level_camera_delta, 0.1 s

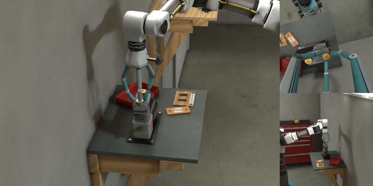R -33 853 1429, 0 100 0, -83 0 -56, 34, tips 0 -23 199, 21 12 200, -21 11 200. Base. Camera 1832, -2 50 87, 100 4 0

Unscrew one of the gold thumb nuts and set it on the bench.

R501500500500580500499t500500500i500500500m500500500 B500500500
